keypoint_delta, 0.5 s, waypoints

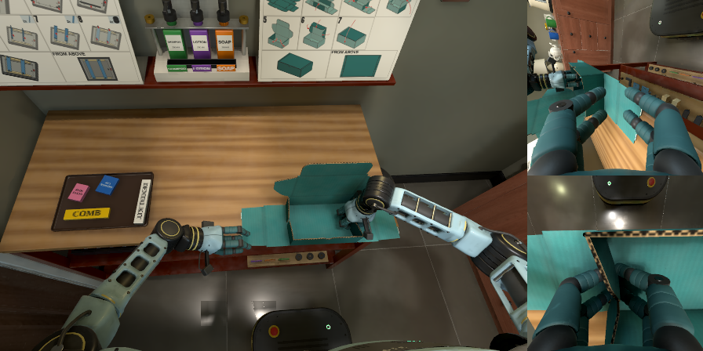R 325 842 294, 0 100 0, -100 0 -6, 0, tips 18 -7 128, 19 6 129, -19 7 129, -19 -6 128. L -13 796 210, 83 55 10, -54 84 -7, 24, tips 18 20 131, 19 -20 131, -19 -19 131, -19 20 131. Base. Camera 1637, 5 88 47, 100 -6 0

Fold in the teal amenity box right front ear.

R501506500502501500502501500t501514492i500475484m500474482r500525484 L454565488512487508509475508t500500500i500499500m500500500r500500500 B500500500
